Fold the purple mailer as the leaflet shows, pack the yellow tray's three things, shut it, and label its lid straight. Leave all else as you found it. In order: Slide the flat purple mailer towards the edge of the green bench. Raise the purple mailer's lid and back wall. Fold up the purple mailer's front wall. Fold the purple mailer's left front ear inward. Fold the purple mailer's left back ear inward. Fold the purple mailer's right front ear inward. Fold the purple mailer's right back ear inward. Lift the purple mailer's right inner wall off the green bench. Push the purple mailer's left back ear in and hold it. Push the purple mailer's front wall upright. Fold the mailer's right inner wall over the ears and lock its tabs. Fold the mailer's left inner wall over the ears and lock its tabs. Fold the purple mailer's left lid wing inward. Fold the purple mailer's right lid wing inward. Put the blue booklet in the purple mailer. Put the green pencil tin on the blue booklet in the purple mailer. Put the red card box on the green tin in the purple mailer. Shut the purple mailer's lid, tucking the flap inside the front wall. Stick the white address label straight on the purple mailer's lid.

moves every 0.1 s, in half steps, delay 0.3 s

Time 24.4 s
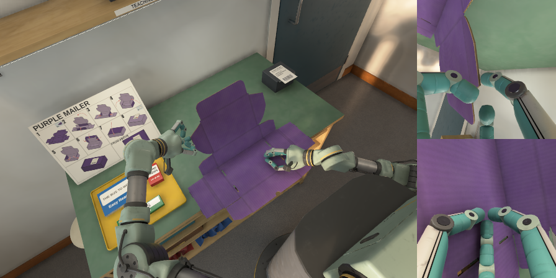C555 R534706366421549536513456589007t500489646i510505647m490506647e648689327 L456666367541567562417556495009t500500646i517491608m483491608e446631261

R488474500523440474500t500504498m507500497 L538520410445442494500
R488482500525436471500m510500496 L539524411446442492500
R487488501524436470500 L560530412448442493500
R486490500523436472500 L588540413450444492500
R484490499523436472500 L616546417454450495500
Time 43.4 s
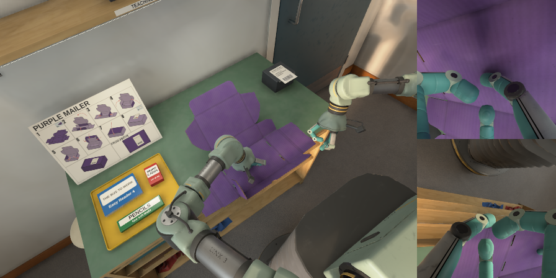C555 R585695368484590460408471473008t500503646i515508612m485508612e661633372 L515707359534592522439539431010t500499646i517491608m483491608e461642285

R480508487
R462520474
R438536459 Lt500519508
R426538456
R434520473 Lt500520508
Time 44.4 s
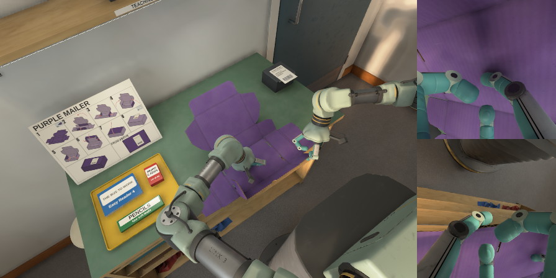C555 R570701362483590460408471473009t500500647i516510609m484509608e649639374 L515707359534591522439539431009t500500647i516491608m483491608e461642285

R446474523506512520500
R443478509506512520500
R442482494504506517500t500502499
R441484482503500514500
R441488470501494510500t500503499 Lt500519507
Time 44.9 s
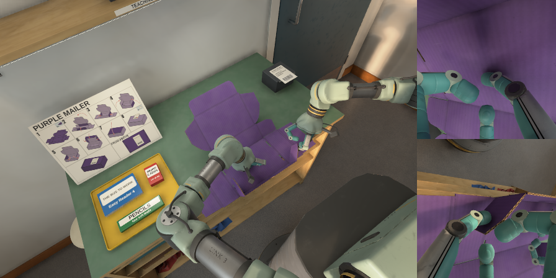C555 R561696369470589465410461478010t500499647i516510609m484509608e647639375 L515707359534592522439539431009t500500647i516491608m483491608e461642285

R446492459499492509500
R452498449499492509500
R462506441499492509500t500502499 Lt500518507
R470514434498490506500
R482522434498490506500 Lt500517507
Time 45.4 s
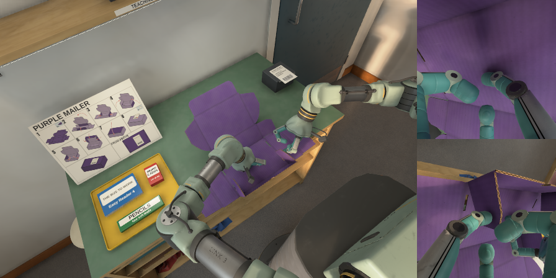C555 R548693365462586466415453478009t500500647i516510609m484509608e641642376 L515707359534592522439539431010t500501646i516491608m483491608e461642285

R491524443
R497524456t500499500 Lt500516507
R500514474
Lt500515508
hold
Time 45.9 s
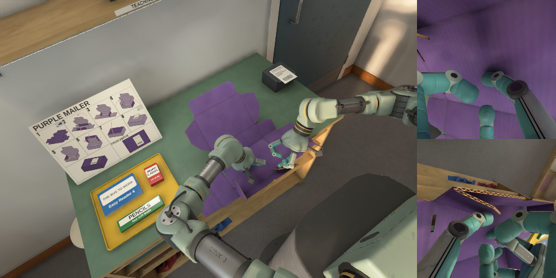C555 R542696352460583462419448473010t500502646i516510609m484509608e636648374 L515707359534592522439539431010t500501646i516491608m483491608e461642285

Rt500499501
Rt500498501
hold
Rt500498501
R501494503 Lt500517507
R500484519
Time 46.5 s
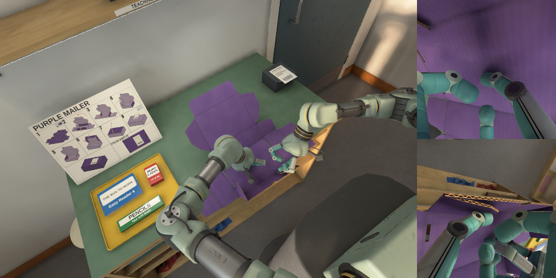C555 R542698349459583462419448473010t500501646i516510609m484509608e636649373 L514707359534592522439539431010t500499646i517491608m483491608e461642285

R504472538501504498500t500498501
R519464559502508494500
R536466570501512491500t500499501
R557478571502512489500t500501500
R568492569503514492500
R567508585506518502500
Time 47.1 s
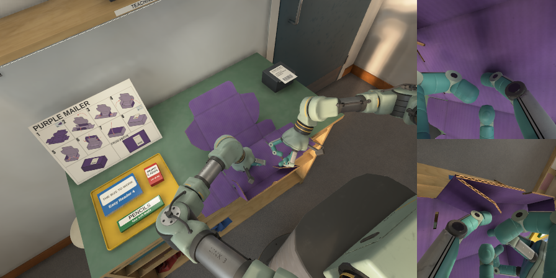C555 R543694354460584463418449474010t500499647i516510609m484509608e637646375 L514707359534592522439539431009t500500646i516491608m483491608e461642285

R555520608510524514500
R540528624513526520500
R524532631515526521500 Lt500516507
R498534631514522518500
R473538629514520516500
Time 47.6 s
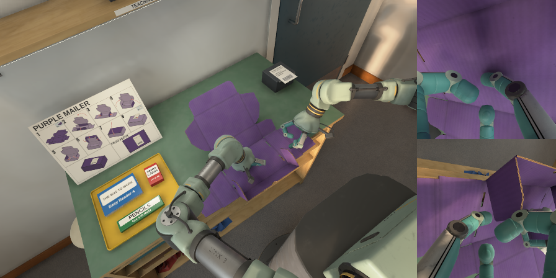C555 R555693371459586470414452482009t500500647i516510609m484509608e650640374 L514707359534592522439539431009t500500646i517491608m483491608e461642285

R453540627512518515500
R441538612512518515500
R421526561509514513500
R409510509506510509500
R432488476504506505500
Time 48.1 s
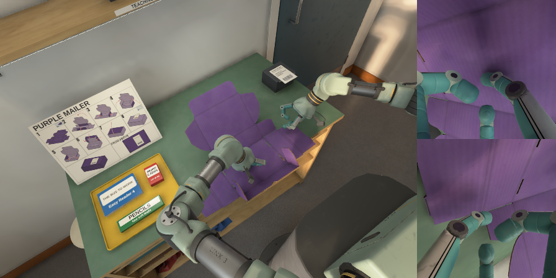C555 R556701400442581486420441491009t500500647i516510609m484509608e648646372 L514707359534592522439539431009t500500646i517491608m483491608e461642285

R471474467503506502500
R506464464503510499500
R517460454500514500500
R515460446500516500500 Lt500515507
R507462440500520500500
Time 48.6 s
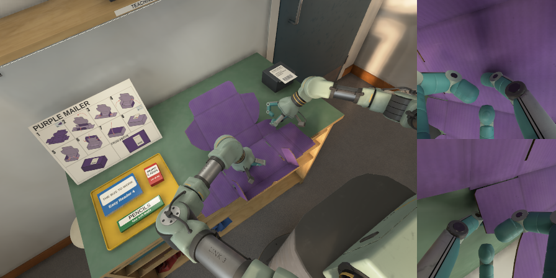C555 R541704410436577495424436495009t500500647i516510609m484509608e637650372 L514707359534592522439539431009t500500646i516491608m483491608e461642285

R493464439500522500500
R479468440498522499500
R466474445497524501500t500501499
R455480451500526500500
R446486459500528500500t500502499
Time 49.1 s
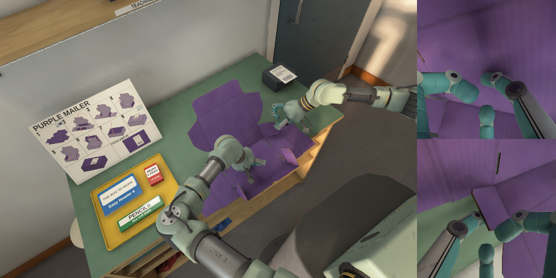C555 R543695398436577505423436505010t500499647i516510609m484509608e647647371 L514707359534592522439539431009t500500646i516491608m483491608e461642285

R437492465500528500500t500502499
R431500475499528502500
R430510484499528502500
R430522494500528500500
R437530503500526500500
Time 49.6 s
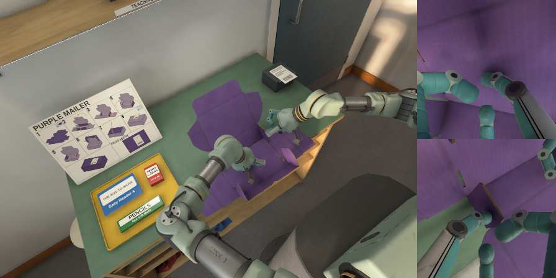C555 R534692389438577517426436520009t500500647i516510609m484509608e640651372 L514707359534592522439539431009t500500646i516491608m483491608e461642285

R448532507500520500500
R464528508500512500500
R481518507
hold
Rt500499500
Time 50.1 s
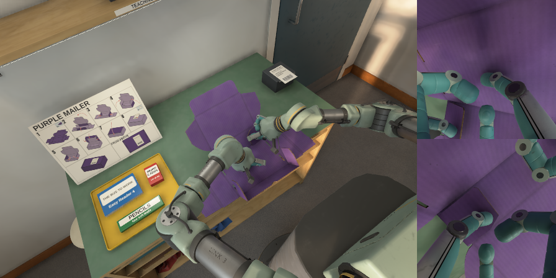C555 R519697388443577529432436535010t500501646i516510609m484509608e623658369 L514707359534592522439539431010t500499646i516491608m483491608e461642285

hold
Rt500498501
hold
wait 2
Rt500498501
hold
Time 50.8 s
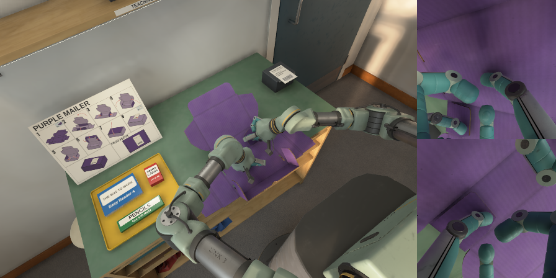C555 R517699389443577530432436536009t500501646i516510609m484509608e620660368 L514707359534592522439539431010t500499646i516491608m483491608e461642285

Rt500498502
hold
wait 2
R517484496500494500500
R535468496500488500500t500499500
R562456503500478500500 Lt500516507
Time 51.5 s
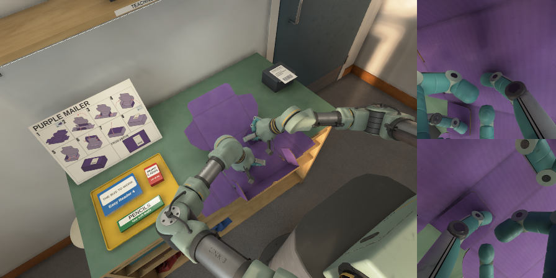C555 R517699389443577530432436536009t500500647i516510609m484509608e620660368 L514707359534592522439539431010t500499646i516491608m483491608e461642285

R578456511500468500500
R587470527500460500500t500501500
R593484537501460503500
R611492534508474514500t500501499
R631492521515488528500
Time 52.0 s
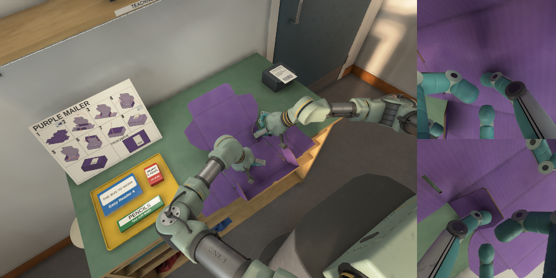C555 R527692390440577522428436526010t500499647i516510609m484509608e631654371 L514707359534592522439539431010t500499646i517491608m483491608e461642285

R647498496519498541500
R645504473522500544500
R622512456519500541500
R594516444518500535500
R575520441513502532500
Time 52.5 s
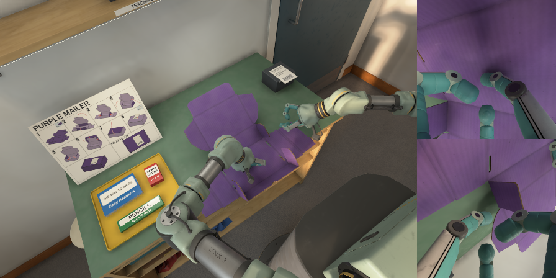C555 R554691394425563518437423509009t500500646i516510609m484509608e662647365 L514707359534592522439539431009t500500646i517491608m483491608e461642285

R569522439512502529500
R569522439512502529500 Lt500515507
R570524438512502529500
R568542441515502533500
R562574442519502541500
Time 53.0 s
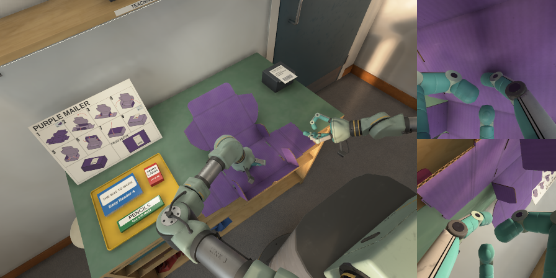C555 R573694384413541525457410500009t500500646i516510609m484509608e686645346 L514707359534592522439539431009t500500646i517491608m483491608e461642285

R538598462520504543500e472600433
R500606496516504538500e431622459
R468582532511502528500
R453544556
R461502554502498504500
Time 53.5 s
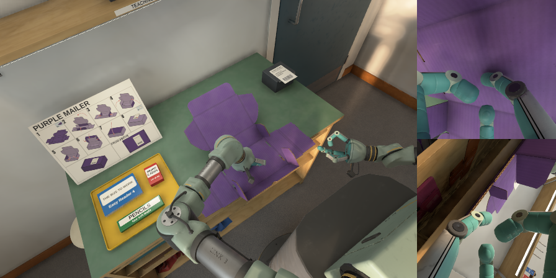C555 R587706373406513530483402488009t500500646i516510609m484509608e692655328 L514707359534592522439539431009t500500646i516491608m483491608e461642285

R480468535
R494442513500496496500
R499422502500492496500 Lt500514507
R490408494502488494500
R480402487504486493500
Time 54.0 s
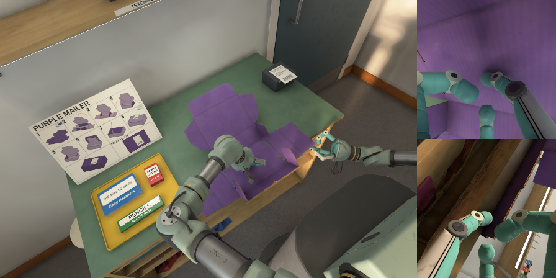C555 R580713382405500530495402483009t500500646i516510609m484509608e679668331 L514707359534592522439539431009t500500646i517491608m483491608e461642285

R467400481504484493500t500501500
R455402474504484493500 Lt500515507
R443410467503484492500
R432420457503482492500
R426432453503482492500t500502499
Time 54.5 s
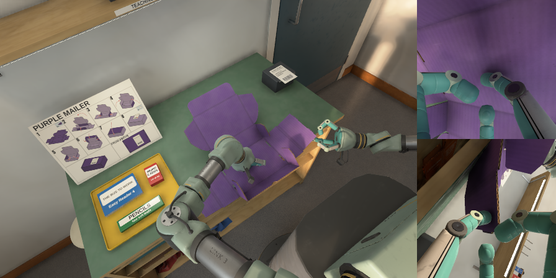C555 R577695380403504523492402481010t500499647i516510609m484509608e686656337 L514707359534592522439539431010t500499646i516491608m483491608e461642285

R420446450504482493500
R417462448504484493500t500502499
R415476447504484493500
R424488452502486494500
R437498461502488494500
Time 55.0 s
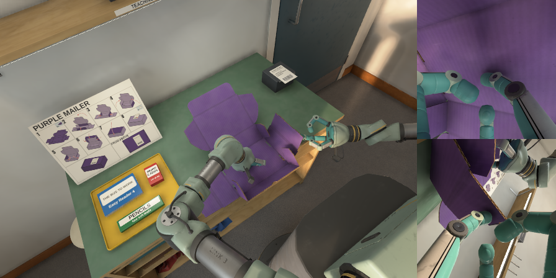C555 R561678370401510509488403477009t500500647i516510609m484509608e684649346 L514707359534592522439539431010t500499646i517491608m483491608e461642285

R456502472 Lt500516507
R476500485501496498500
hold
R499498497
Rt500499500
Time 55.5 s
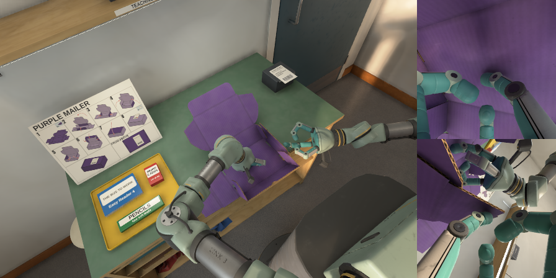C555 R546677361401514500487404475010t500501646i516510609m484509608e674653354 L514707359534592522439539431010t500499646i516491608m483491608e461642285

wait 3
R497500498t500499501
hold
Rt500498501
hold
Rt500498501
hold
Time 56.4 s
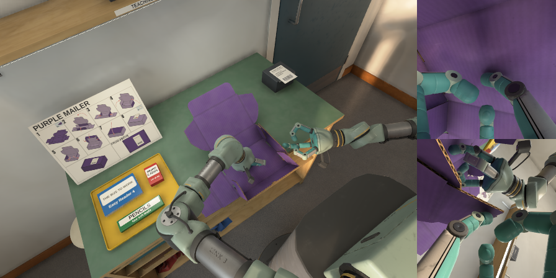C555 R546677361401514500487404474010t500501646i516510609m484509608e673653354 L514707359534592522439539431009t500499646i517491608m483491608e461642285

R503498499
R516496508500504500500t500498501
R536494518499508502500
R560498533498512506500
R578506545497514508500t500499501
R588520551497516508500
R587526543497514505500 L499510497
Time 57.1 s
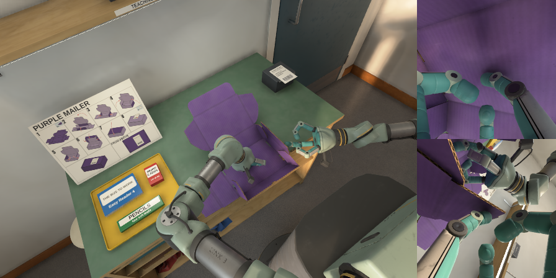C555 R550676363401513503487404475010t500499647i516510609m484509608e675653353 L514707359534592522439539431010t500499646i516491608m483491608e461642285

R575514493497508498500 L506500502
R557494446495500490500t500501499 L510490506
R522482431495494482500 L508482505t500515506
R490480449495490478500 L503478499t500511504
R466484467495488478500 L496474495t500509503
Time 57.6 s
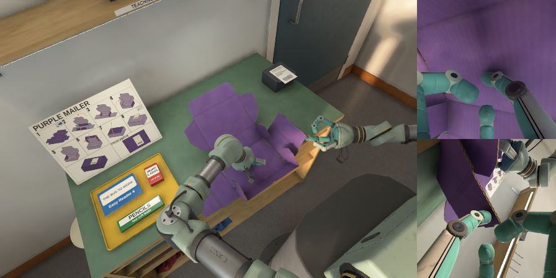C555 R568680370401511511487403479010t500499648i516510609m484509608e687648343 L515706360533592522439539431011t500502648i517491608m483491608e462642285

R461484476495488478500 L491470492t500503501
R461486476495488478500 L491468492t500490496
R463486477495490478500 L492464490t500487495
R456488480494490475500e447466569 L489452491t500488495
R448488481493490470500e435476570 L488438490
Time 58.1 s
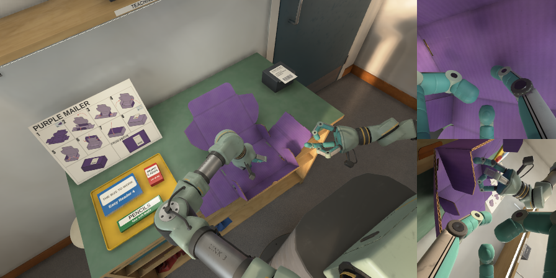C555 R565677360404527503473405482009t500500647i516510609m484509608e688639348 L515701360533592521439538430019t500515653i517491608m483491608e461639287

R440488483494490468500e423486570 L484432488
R436488481492490467500e412492568 L480428487
R413494495493494458500e373494581 L459424491501512506500t500499500
R383502514490498444500 L426418494501530513500
R367512523488508436500 L394432504503548521500
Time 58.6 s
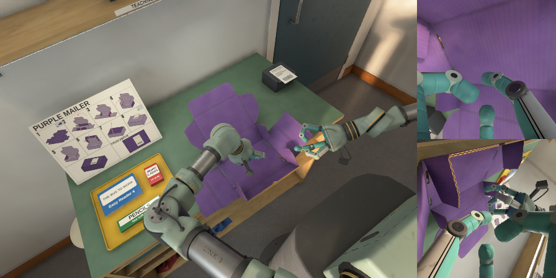C555 R554676356411546495455412483009t500500647i516510609m484509608e677633362 L512690358533592521439538430010t500501647i517491608m483491608e457632285

R375524523485520434500 L372460512502562527500
R407538512483532437500 L366484517502568530500
R440550502481542443500 L368494519504572531500
R465570495481546451500 L390524518504562528500
R479592492483546459500 L421566517503548521500
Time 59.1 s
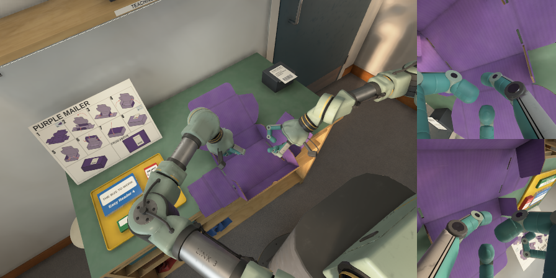C555 R530680360438578492422437495009t500500647i516510609m484509608e639629380 L492677359526596514417529452009t500500647i517491608m483491608e453620283

R487602494488534471500 L460594508503528514500
R495598497 L489594495
R500576500 L506564490
R504554498 L508530491501500503500
R504528498
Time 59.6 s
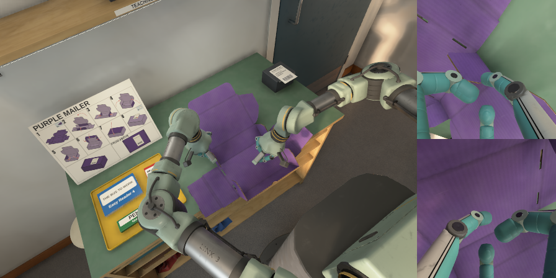C555 R523699359465594495409467527009t500500647i516510609m484509608e611629381 L472688362515599508402516488009t500500647i516491608m483491608e457625287

R504512498
hold
hold
Rt500494504
R501504498
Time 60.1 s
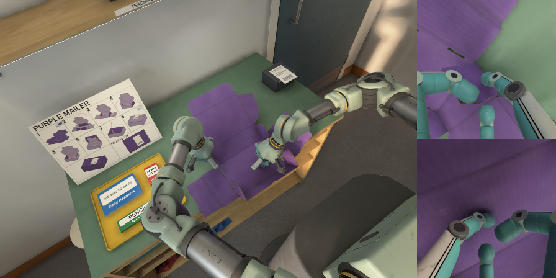C555 R523708359465594495410468528012t500505643i516510609m484509608e610636379 L473694361513599509402514489009t500500647i516491608m483491608e457630286

Rt500493505 L503502492
R501506498t500492505 L502506485
Rt500490506 L505508477
Rt500489507 L509502475
Rt500488507 L514496471498500499500
Rt500487507 L519492467
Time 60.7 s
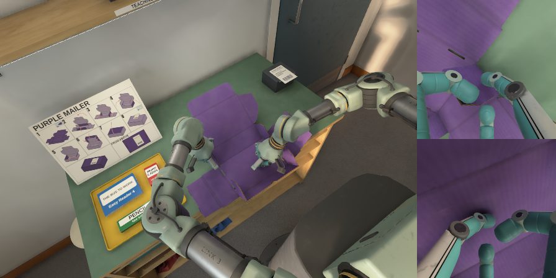C555 R523708359465594495410468528012t500505644i516510609m484509608e610636379 L473695360513599508402514489009t500500647i516491608m483491608e457630285

Rt500486507 L522494464
Rt500485507 L523496463497500501500m500499500
R501510498t500485508 L524500461
Rt500484508 L524502458496502500500
Rt500484508 L524508461
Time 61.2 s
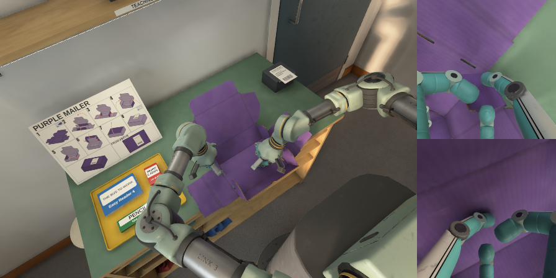C555 R523708359465593496410467528012t500504644i516510609m484509608e610636379 L476695354514599508402514489009t500500647i517491608m483491608e454630280

Rt500483508 L522512464
Rt500482508 L519520470498500499500
Rt500482509 L515524476m501500501
Rt500482509 L510522485497500501500
Rt500481509
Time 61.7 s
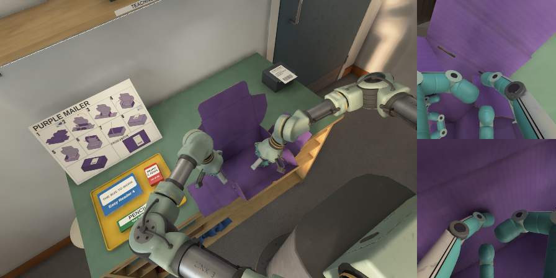C555 R523707359465593496410467528011t500503645i516510609m484509608e610636379 L481696346514599506402514489010t500500647i516491608m483490608e451631275

Rt500480509
Lm497501502
Rt500479509 Lm497502503
hold
R497506498t500478509 Lm496502504
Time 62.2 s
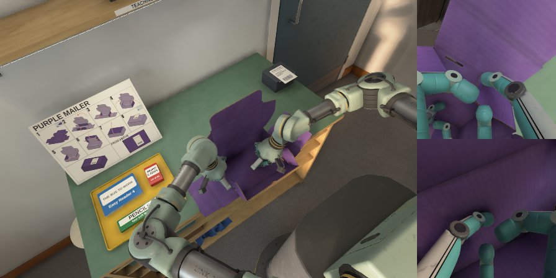C555 R523707359464593496410467528011t500503646i516510609m484509608e610636379 L483699342514599506402514489008t500500647i516491608m486489607e451633273

R488494500 Lm495502504
R488482500501490503500t500478509 L497506501
R496472495507476511500 Lm495503504
R508454491512458522500t500485505 Lm494503504
R514434490518444532500
R519414477516436538500t500509497
R522404457509434541500t500516494
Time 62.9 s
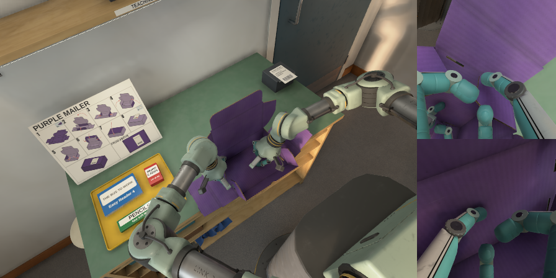C555 R521704360463593495409465523017t500489652i516510609m484509608e609634380 L483699342514599506402515490009t500500647i516491608m485490608e451633273

R523408415484450533500t500517493 Lm499500500
R522418375459472517500t500510495
R512448345450498492500 Lm500500499
R500478335461514471500t500502499 Lm501500500
R483518347485524453500 Lm501500500
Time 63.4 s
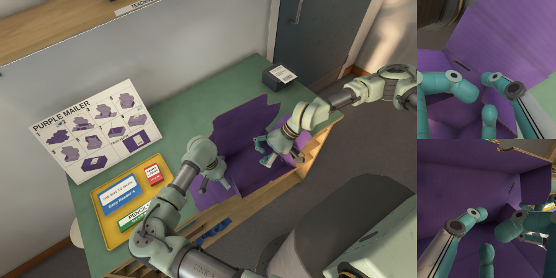C555 R524687352444581481421441481013t500495649i516510609m484509608e624631382 L483700342514599505402514489010t500500647i516491608m481493610e451633273

R466550374510530443500 Lm502499500
R459574422520526449500 Lm502499499
R462584474519518467500 Lm502499499
R477568507510510485500 Lm502499499
R493538512
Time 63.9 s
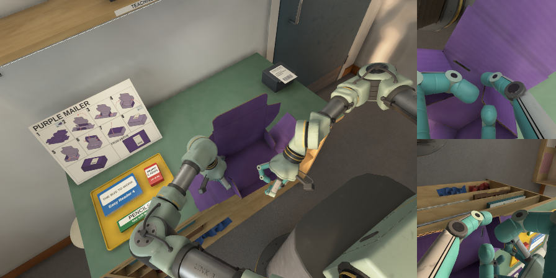C555 R524684319459585467410457501009t500500647i516510609m484509608e603628380 L483700343514599505402514489010t500500647i516491608m482492609e451633274

Lm501499500
hold
hold
Lm499500500
hold
